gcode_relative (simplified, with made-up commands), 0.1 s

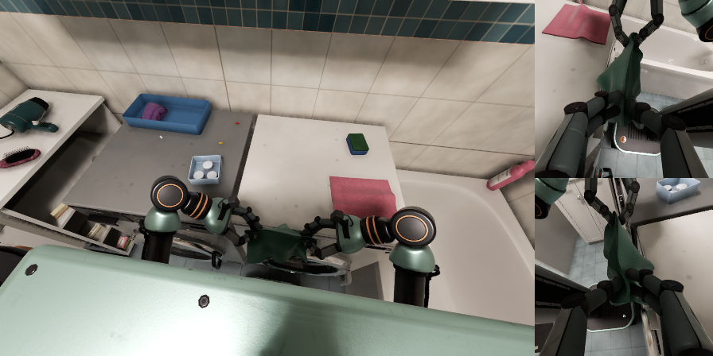R 277 -73 961, -4 74 -67, 99 -7 -14, 4, tips 0 -10 144, 12 10 146, -12 12 144. L 277 70 961, -3 -75 -66, -99 -8 14, 4, tips 0 10 144, 12 -10 146, -12 -12 144. Base. Head 9 57. Camera 120 10 1483, 53 8 -84, 15 -99 0

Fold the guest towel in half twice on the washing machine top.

T1 G91 G1 X1.5 Y-0.1 Z-12.8 A-0.5 B0.3 C0.3 S0.0
T2 G91 G1 X1.4 Y-0.1 Z-12.9 A0.6 B0.1 C-0.3 S0.0
